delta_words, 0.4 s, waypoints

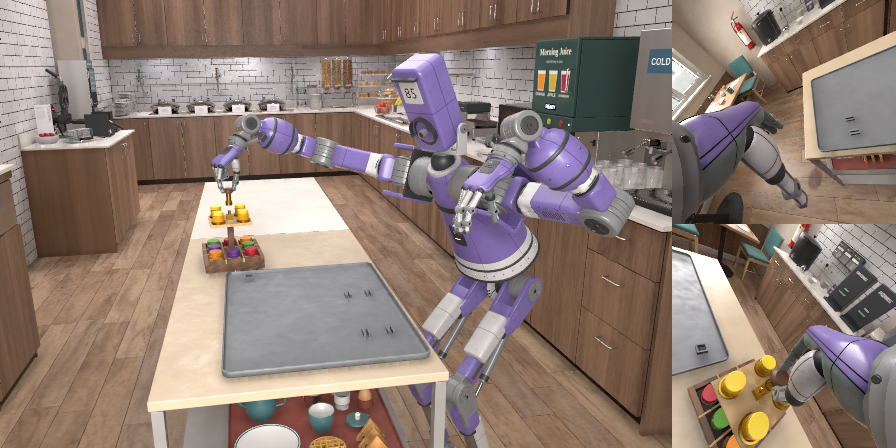R -357 382 1829, 0 100 0, -70 0 -72, 16, tips 15 25 124, 15 66 125, 7 45 63, -11 44 55. L 298 332 1195, 0 100 0, 83 0 56, 96, tips 15 12 123, 21 -106 124, 4 -106 125, -13 -107 122. Base. Camera 632, 0 27 96, 100 2 0

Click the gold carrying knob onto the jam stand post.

R down 11 tipaway 0 close 16t501515496i502484495m500500500r500500500 L right 0
